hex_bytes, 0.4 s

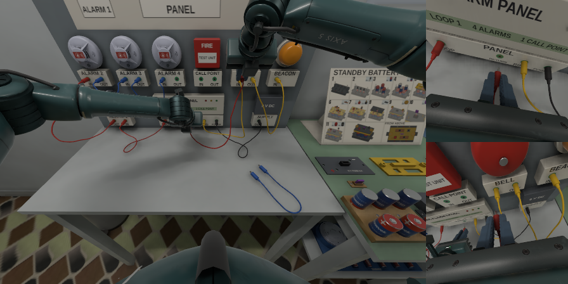R 88 133 469, 0 70 71, 100 0 -1, 12. L -93 339 512, -1 71 70, 100 1 0, 11. Base. Head 0 40. Camera 412, 0 64 77, 100 0 0

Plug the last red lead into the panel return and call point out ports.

81880484F800800800F2A8127FB846800800800FFA800800800800800
